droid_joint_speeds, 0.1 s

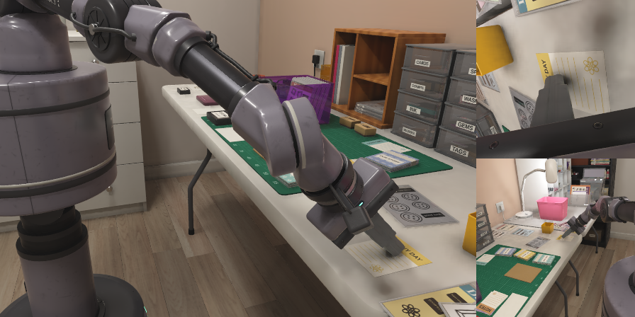R joints 61 95 21 36 60 -16, 528 -559 756, 71 0 -71, -71 0 -71, 0. Torso joints 108. Camera 142 -926 1075, 33 87 -37, 94 -35 2

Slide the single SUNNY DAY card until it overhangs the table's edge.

[0.05, -0.36, 0.79, 0.37, -0.27, -0.40, 1.00, 0.000]
